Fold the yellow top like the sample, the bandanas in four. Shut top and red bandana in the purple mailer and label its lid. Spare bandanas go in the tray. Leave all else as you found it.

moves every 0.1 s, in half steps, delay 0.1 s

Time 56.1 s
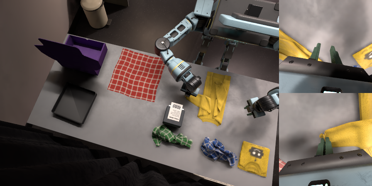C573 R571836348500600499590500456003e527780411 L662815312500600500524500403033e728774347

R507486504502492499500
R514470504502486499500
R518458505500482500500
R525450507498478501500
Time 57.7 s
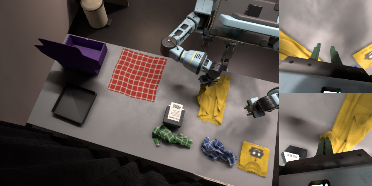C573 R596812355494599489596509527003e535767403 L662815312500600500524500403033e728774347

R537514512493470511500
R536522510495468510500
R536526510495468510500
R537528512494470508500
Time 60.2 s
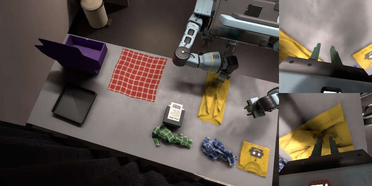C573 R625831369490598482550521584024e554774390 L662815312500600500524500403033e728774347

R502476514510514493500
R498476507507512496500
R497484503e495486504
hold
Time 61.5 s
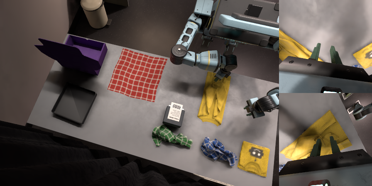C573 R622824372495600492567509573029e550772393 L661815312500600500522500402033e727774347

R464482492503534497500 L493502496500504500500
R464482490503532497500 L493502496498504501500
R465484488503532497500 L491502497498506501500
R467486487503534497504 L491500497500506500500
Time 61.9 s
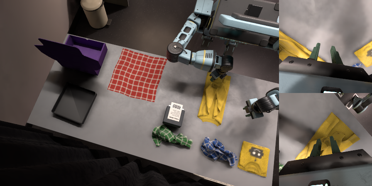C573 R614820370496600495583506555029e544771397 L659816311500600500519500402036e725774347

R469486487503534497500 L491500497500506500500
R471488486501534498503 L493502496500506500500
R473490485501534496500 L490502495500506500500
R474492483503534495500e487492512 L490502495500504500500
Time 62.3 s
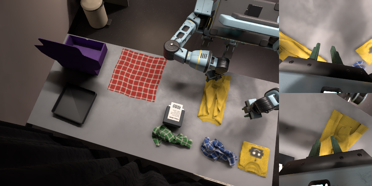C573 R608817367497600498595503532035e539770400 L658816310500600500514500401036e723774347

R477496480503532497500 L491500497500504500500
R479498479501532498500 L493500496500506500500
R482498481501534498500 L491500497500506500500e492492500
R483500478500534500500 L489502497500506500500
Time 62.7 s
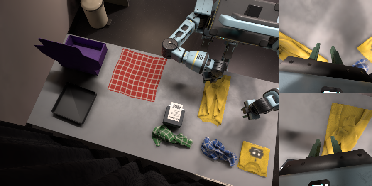C573 R602816363500600500600500508035e536769402 L656816309500600500510500401036e721774346

R484500476500534500500 L489502497500506500500
R484502476500534500500 L491502497500506500500
R484500476500534500500 L490502495
R484500474500534500500 L489502497500504500500
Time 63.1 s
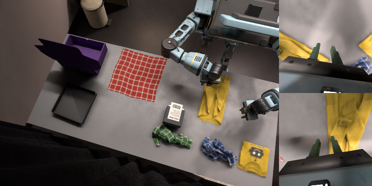C573 R599816358501600500598499482035e536769403 L653816308501600500505500400036e719773346

R484500474500534500500 L489502497500506500500
R483502472500534500500 L491502497500506500500
R485502471500532500500 L489502497501506502500
R485502471500532500500 L489502497501506502500
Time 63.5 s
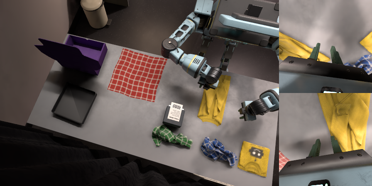C573 R595816353501600500590499457035e536769402 L651817307501600500502500400036e716774346

R483502472500534500500 L489502497498506501500
R483502472498534501500 L487502498
R485500471498534501500 L487502498500504500500
R487500471500534500500e510494493 L487502498500506500500
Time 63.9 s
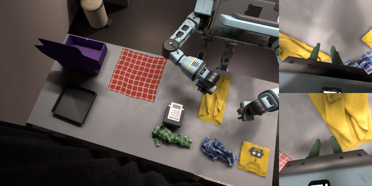C573 R592816346501600500577499436035e538770401 L648817307500600499498499400036e714774346

R487502471500534500500e510494493 L486502496500506500500
R487502471500534500500e514494490 L486504496500506500500
R487502471500534500500 L486504496500506500500
R489500470498534501500 L484502496500506500500
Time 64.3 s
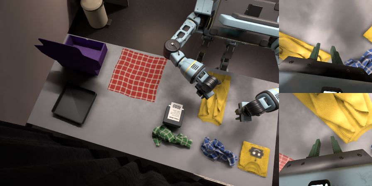C573 R589817340500600500558500418035e540769400 L646818306500600500494500400036e710774346

R489502470500534500500 L482504497500504500500
R489502470500534500500 L482504497500506500500
R491504471499532498500 L480506496500508500500
R496506472499532496500 L478506496501508502500
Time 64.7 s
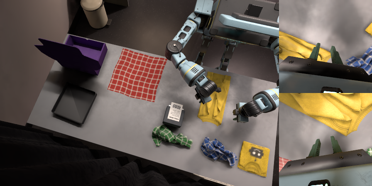C573 R586817334500600500535500406035e543769397 L642819305500600500489500401036e706774346

R499510469501534496500 L474508497501508504500
R505514467501534496500 L474510496499510504500
R510518465500532494500 L471514494499510502500
R514520464498532494500 L467516495501510502500
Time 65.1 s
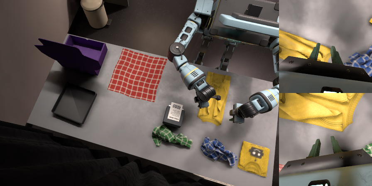C573 R586819327504600500511500401035e547770394 L637820304498600500483500402036e701775346

R514522464498532494500 L465518496501508504500
R517522466498532494500 L467516495501508504500
R518520469499528496500 L471514494499508502500
R515516474499524496500 L474512496499508502500
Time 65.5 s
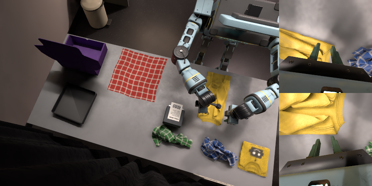C573 R589823319508600498486499401035e553773391 L630824303496600501476500403036e694777347

R509512481499518498500 L480510498
R507508488499512498500 L487508498501502502500
R504504493 L493504498
hold
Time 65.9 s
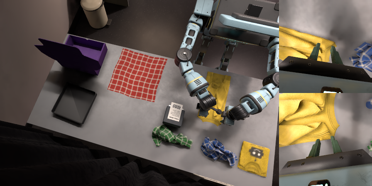C573 R591826315510599497473500404035e558775389 L625826302495600501472500404036e689778348

R500500500500500500500
hold
R500502500 L500502500
R499512498501500502500 L500514500499500498500
R498524499501500504500 L499526498
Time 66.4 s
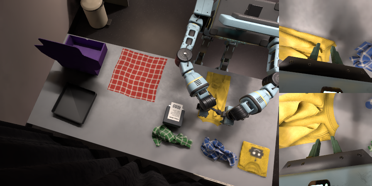C573 R592827315510599497472500404035e558775388 L625827302495600501472500404036e688778348

R497530497501500504500 L499532496499500496500
R497528497501500504500 L499528496
R499518498 L498516499
R500506500 L500506500
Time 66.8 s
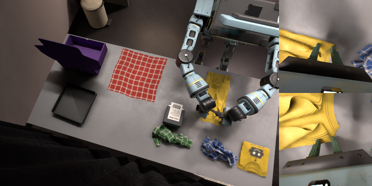C573 R591833314507600498472500404035e560778388 L625833302497600501472500404036e687781349

hold
hold
hold
R500504500 L500502500
R500508500 L500508500
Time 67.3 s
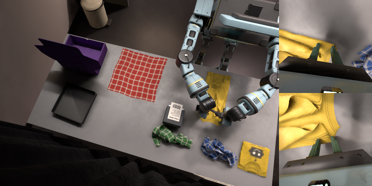C573 R591833314507600498472500404035e560778388 L625833302497600501472500404036e687782349

R500512500 L500512500
R500512500 L500512500
R502512499 L500510500
R502510499 L500510500
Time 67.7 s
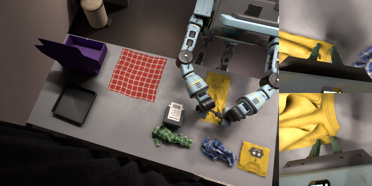C573 R591835314507600498472500404035e560779388 L625835302497600500472500404036e687783349

hold
hold
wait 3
R500508500500500500495 L500506500502500499495
R501508502
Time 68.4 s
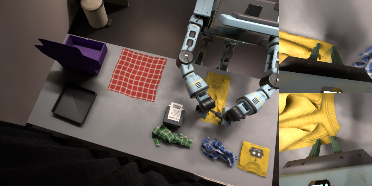C573 R591835314507600498472500404035e560779387 L625835302497600500472499404036e687783349

R501508504500500500490 L501508504500500500494
R502506506 L502508506
R501508504500500500497 L502506506502500499496
R501508504 L502506506
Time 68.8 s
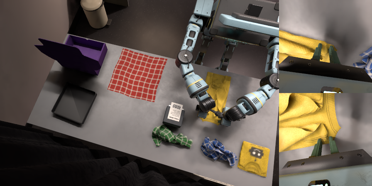C573 R591835315507600498472500404024e559779388 L625835302497600500472499404025e688783349

R502508506500500500494 L502506506500500500494
R502508506 L502508506
R502508506502500499495 L503508503500500500496
R502508506 L504508505
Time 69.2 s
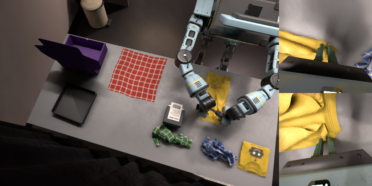C573 R592835316507600497472499404015e558779388 L625835304497600500472499404015e689783348

R502508506500500500494 L502508506502500499494
R502508506500500500494 L501508504502500499494
R499508504 L501508504
R499508504 L503508503
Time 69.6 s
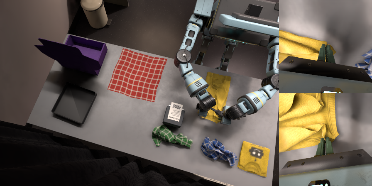C573 R592835317507600497472499404005e557779389 L625835305497600501472500404004e690784348

hold
R499510502502500499490
hold
hold
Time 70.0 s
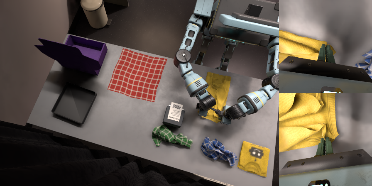C573 R592835317507600498472500404004e557779389 L625835305496600501472500404004e690784348

R499502502501500502500 L503500503
R500492506499500502500 L504490507499500498500
R502480512 L505478511498500499500
R505468515496500501500 L505464515496500501500
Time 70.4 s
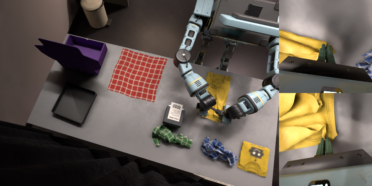C573 R592834318506600498472499404004e556779389 L626835306497600501472500404004e691783348

R506460521494500502500 L509456522494500502500
R506458527494500502500 L513454528494500502500
R509458531492498500500 L512456532492500502500
R511462534492498500500 L513456536492500502500
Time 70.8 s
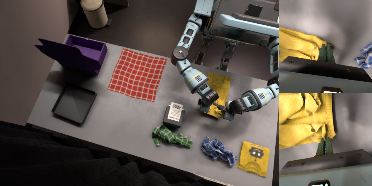C573 R594826322505600494472495404004e551774392 L627826310496600497472495404004e698780346

R511466536492500500500 L514458540492500502500
R512468538492500500500 L515462542492500502500e535478498
R512470540492500500500 L515466543492500500500
R513472542492500500500 L515468543492498500500
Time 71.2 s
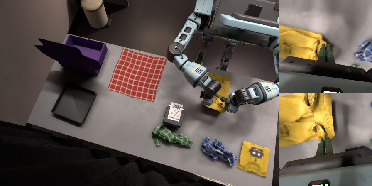C573 R596819330505599487473488405004e544770396 L630817319494599490472489405004e706776346

R513474542492500500500 L516472545492498500500
R513476542492500502500 L516474545492500500500
R512480540492500502500 L515478543492500500500
R511484534494500502500 L514482538494500500500
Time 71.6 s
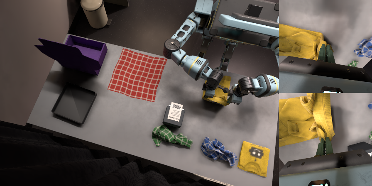C573 R599813339504598480473482406004e539767401 L633811329493598483473482406004e712773346

R508488525496500499500 L511488528496500499500
R505494517 L506494519
R503498510498500501500 L503498510
L501498502500500500500
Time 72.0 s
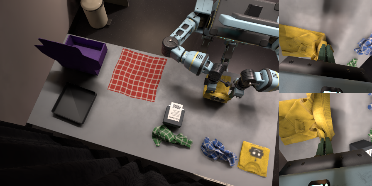C573 R601810345504597476473478406004e537766403 L635808335493598479473478406004e714771346

hold
L500500500
hold
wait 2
R502502506498500501500 L504502507498500501500
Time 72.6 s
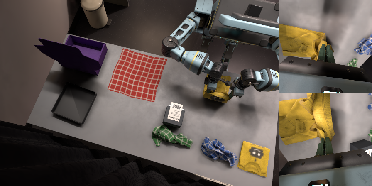C573 R601810345503597476473478406004e537765403 L635808336493598479473478406004e714771346

R504504513494500502500e492490509 L507504515494500502500
R506506521490500503500e492492509 L507508523490500501500
R509508529489500504500 L509512529488500502500
R511516534489500504500 L512518534486500502500
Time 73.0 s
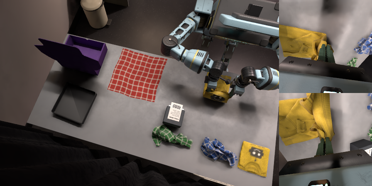C573 R602811348502596472473474407004e536764404 L636809338492597475473474407004e716771346

R511518536485500505500 L514520538484500503500
R512520538483498505500 L514522540484500503500e513498500
R512520538484498503500 L514524540484500503500e506498500
R511522536486500502500 L514526540485498505500e502506499
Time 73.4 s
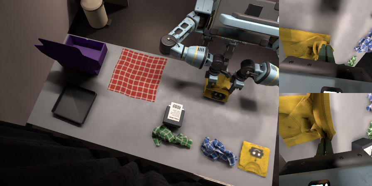C573 R604815356499592461475463411004e533765406 L639813346489593464474463411004e718772346

R511524534487502504500 L512528538487500504500
R511526534487500504500e506502494 L512528534489500504500
R510528533487500504500 L512532534488500502500
R509530531487500504500 L511534534488500502500
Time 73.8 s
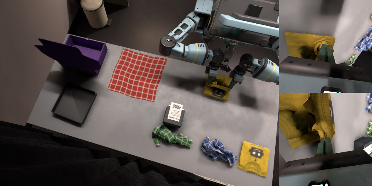C573 R607820363497588452476453415004e533767406 L642819354486588455475453415004e718774346

R509532531489500505500 L510536533489500504500e481506500
R508530527490500503500 L511532528489500504500e481490500
R506526521490500503500 L509528522490500503500e481496500
R505520515492500502500 L505522517494500502500e482506501
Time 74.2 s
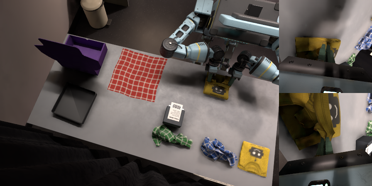C573 R609826369495583444477445420004e535770403 L644826361484583447477445420004e714775346

R505514509494500502500 L505516511496500499500
R502508506 L504510507
hold
hold
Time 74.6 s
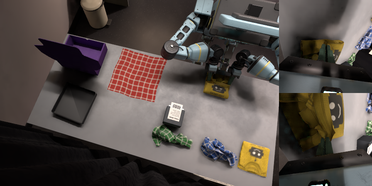C573 R610830372494580441478441422004e537773401 L645830364484581444477441422004e712776346

hold
R499502504504500499500 L501502502504498499500
R500504508508500498500 L502502508506498498500
R502504512512502498500 L504504511510500497500
R504504513514502498510 L504504513514500498505
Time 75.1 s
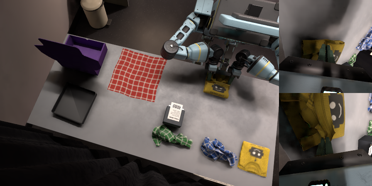C573 R610830373495582443477443421004e537773401 L645830365485582445477443421004e712776346

R504504513515500495504 L505502511516498497500
R503502510515500495510 L505502509515500495512
R502500508515500495500 L503500510515500495500
R502500508515500495515 L502500508515500495506
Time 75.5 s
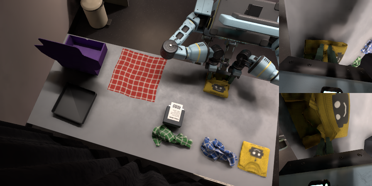C573 R611831375497588452475453415010e536773402 L646830367487588455476453415020e714777346

R502498506513500496500 L499498504513500496500
R501498502510500497500 L499498502510500497500
L501500502
hold
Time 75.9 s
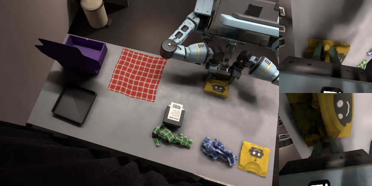C573 R611830376499592461474462411025e535773403 L646830369490592463475462411026e715777346

hold
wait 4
R501500502504500499500 L499500502504500499500
R502500506508500498500 L499500504508500498500
R504502507513500496500 L500502508513500496500
